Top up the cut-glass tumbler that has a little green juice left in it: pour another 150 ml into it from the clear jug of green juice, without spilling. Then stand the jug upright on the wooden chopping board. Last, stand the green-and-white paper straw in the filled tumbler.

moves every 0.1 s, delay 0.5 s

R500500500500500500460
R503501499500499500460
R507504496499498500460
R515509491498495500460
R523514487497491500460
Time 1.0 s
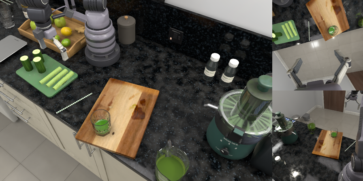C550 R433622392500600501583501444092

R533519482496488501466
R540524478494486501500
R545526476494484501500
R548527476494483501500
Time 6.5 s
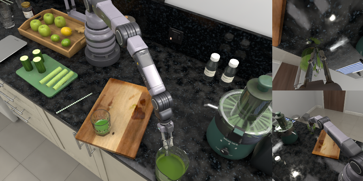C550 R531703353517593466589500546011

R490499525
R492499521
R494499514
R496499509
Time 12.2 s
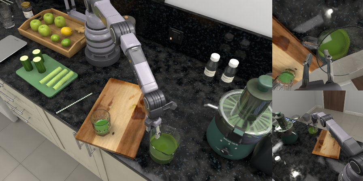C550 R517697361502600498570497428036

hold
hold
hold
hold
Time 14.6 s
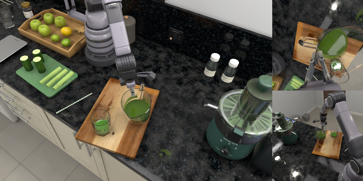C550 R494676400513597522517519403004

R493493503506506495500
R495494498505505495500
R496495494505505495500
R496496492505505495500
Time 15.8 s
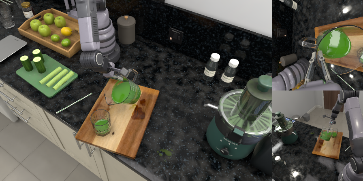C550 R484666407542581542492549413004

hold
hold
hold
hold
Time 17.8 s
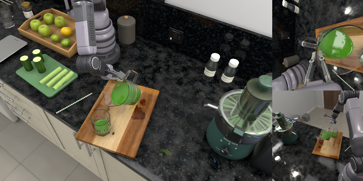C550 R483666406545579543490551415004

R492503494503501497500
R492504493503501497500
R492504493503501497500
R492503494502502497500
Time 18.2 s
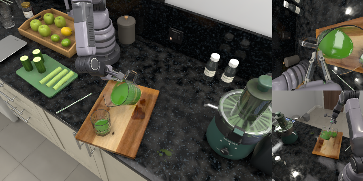C550 R482666405546577544491554416004

R494501495502501497500
R496500496503501497500
R497499497503500497500
R497498497503500497500
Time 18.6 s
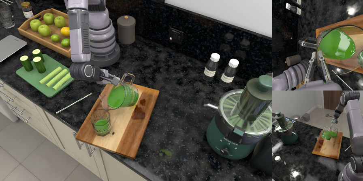C550 R479668402550573547492558419004

R498497497502500497500
R498498498502500496500
R498498498503500496500
R498497498503500497500
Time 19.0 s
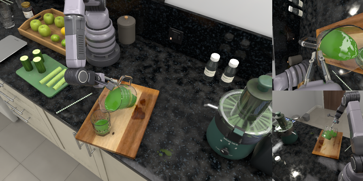C550 R477668401553568550494562422004

R498497498502500498500
R498498498502500498500
R498498498502500497500
R498498498502500497500
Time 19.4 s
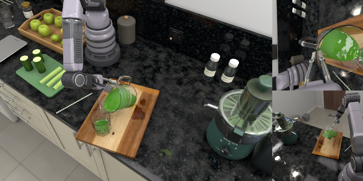C550 R476668400556564552496565424004

R499498499502500497500
R499498499
R498498498501500498500
R498498498502500497500
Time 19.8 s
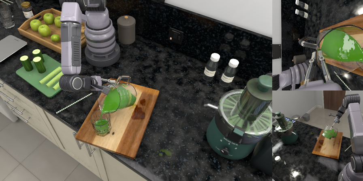C550 R475667399558560555499568427004

R498498498502500497500
R498498498502500498500
hold
hold
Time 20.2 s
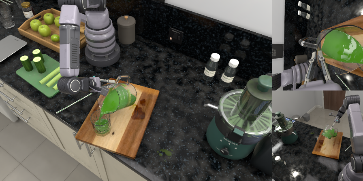C550 R475667398560558556500570428004

hold
hold
R500499500501500498500
R499498499
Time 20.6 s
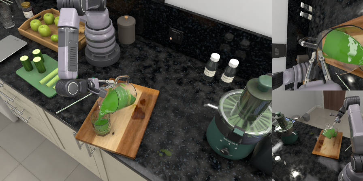C550 R474667398561554558502572430004

R498498498501500498500
R498498498501500498500
R499498498502500498500
R499498499502500498500
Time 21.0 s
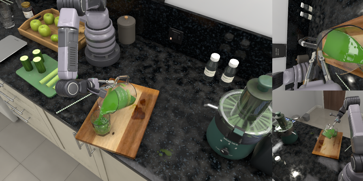C550 R474667398562553558503572431004

R499498499501500498500
R498498499501500498500
R499499499501500498500
hold
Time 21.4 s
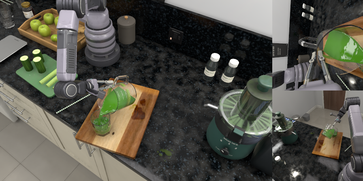C550 R474666397562551559504574432004

hold
hold
hold
hold
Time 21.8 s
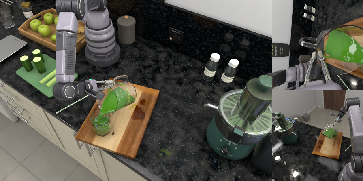C550 R473666397564548560506575434004

hold
R499498499501500499500
hold
R499499499501500499500
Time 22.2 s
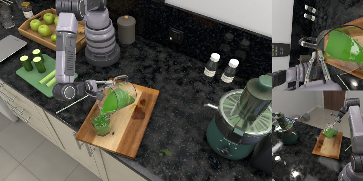C550 R473666397564548560506575434003

hold
hold
hold
R501500501498500501500
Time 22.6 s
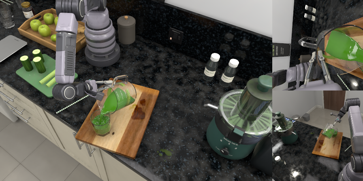C550 R473665397564547561506575435003

R503501503496500503500
R505502505494500505500
R505503505493500506500
R506503506492500507500
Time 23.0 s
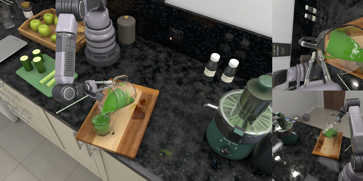C550 R473666396564547561506576435003

R508502509491500508500
R511501511490500509500
R512500512489500510500
R512500512489500511500
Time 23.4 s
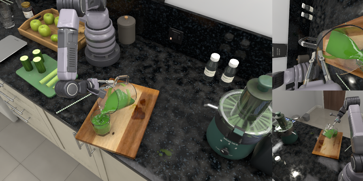C550 R475667398560556557501571429003

R513502511488500512500
R513505508487500512500
R512508506487500512500
R512509504487500512500
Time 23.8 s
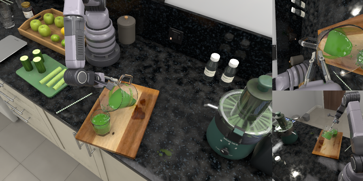C550 R480668403550574546491557418003

R512510503487500512500
R512511503487500512500
R512511504487500513500
R512512504487500512500
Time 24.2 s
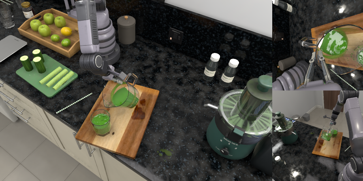C550 R484670407537587533483541410003

R512517503488500511500
R511521502489500510500
R510522502491500508500
R508520502494500506500
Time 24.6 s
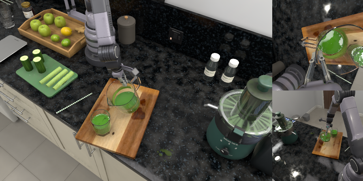C550 R490676408519597515477519405003

R505517501496500504500
R502513501
R501510500
R500507500
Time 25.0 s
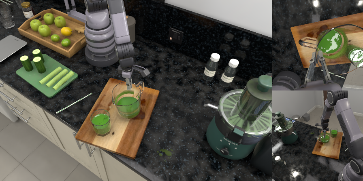C550 R495685409503600498475498403003

R500504500
hold
hold
hold
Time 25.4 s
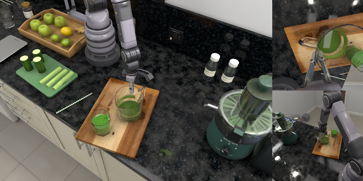C550 R496691409500600496476496403003

R500500500500500501522
hold
R500500500500500500500
hold
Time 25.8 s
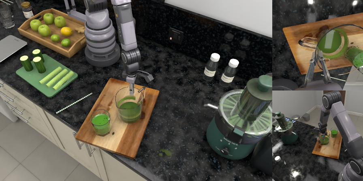C550 R496692409500600495476495403003

hold
hold
R500497500
R500491500
